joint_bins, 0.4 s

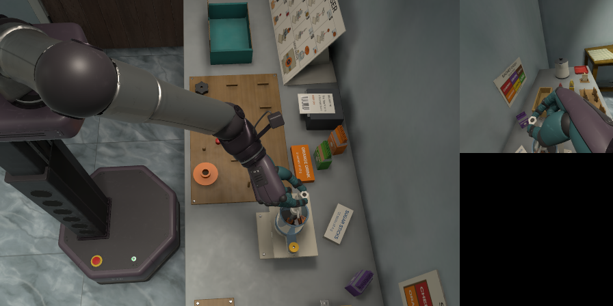R joints 47 58 37 104 42 -56 16, 625 -254 341, 76 -5 -65, -6 -100 1, 3, tips 16 34 124, 16 60 125, 7 45 63, -10 43 56, -22 41 51. Torso joints 945. Base. Camera 437 -541 1163, 4 43 -90, 100 -6 1

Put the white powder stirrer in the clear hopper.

122 157 117 116 107 120 144 0 128 128 128 128 128 128 128 128 128 128 128 128 128 128 128 128 128 128 128
